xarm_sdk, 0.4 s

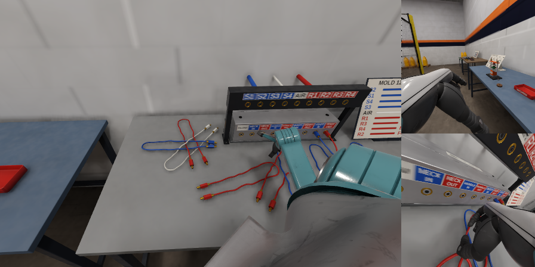R 263 -649 867, 15 0 -99, 2 -100 0, 14, tips 17 26 106, 17 67 108, 6 43 74. L 394 476 1064, 68 -21 -70, -52 -82 -25, 72, tips 15 12 123, 16 -106 124, 6 -44 74. Base. Head -42 42. Camera 106 -56 1449, 55 -50 -67, -67 -74 0
right.set_servo_cartesian([262.5, -649.5, 867.3, 179.8, -8.7, 1.4])
right.set_gripper_position(122)
right.move_thumb(16.9, 26.4, 106.3)
right.move_index(17.4, 67.0, 107.9)
right.move_middle(6.2, 43.3, 74.5)
left.set_servo_cartesian([394.2, 475.7, 1064.3, -160.2, -41.6, -45.9])
left.set_gripper_position(636)
left.move_thumb(15.2, 12.3, 123.0)
left.move_index(15.6, -105.5, 123.8)
left.move_middle(6.1, -43.6, 74.0)
base.move(0.0, 0.0, 0.0)
head.move(-42.0, 42.1)

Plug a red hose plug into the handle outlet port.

right.set_servo_cartesian([254.3, -620.4, 848.6, 188.5, -5.7, 16.0])
right.set_gripper_position(124)
right.move_thumb(16.8, 26.1, 106.7)
right.move_index(17.3, 67.1, 107.9)
right.move_middle(6.1, 43.3, 74.6)
left.set_servo_cartesian([394.2, 475.7, 1064.4, -160.2, -41.5, -45.9])
left.move_thumb(15.2, 11.9, 123.1)
left.move_index(15.8, -105.7, 124.2)
left.move_middle(6.2, -43.6, 73.9)
base.move(0.0, -0.2, 0.0)
head.move(-41.9, 42.1)
